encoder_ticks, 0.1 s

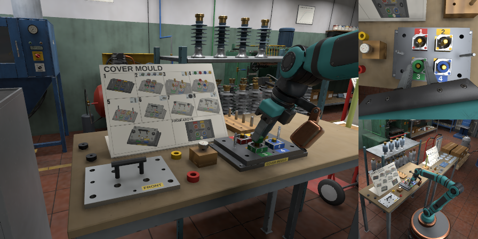R joints 27 -29 132 13 56 147, 414 -136 78, 40 0 -91, 0 -100 0, 29. Base. Camera 81 434 315, 75 -60 -30, -62 -78 1
2359,1717,3550,2195,2687,3726,29,0,0,2048

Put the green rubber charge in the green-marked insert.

2359,1718,3557,2196,2680,3725,27,0,0,2048
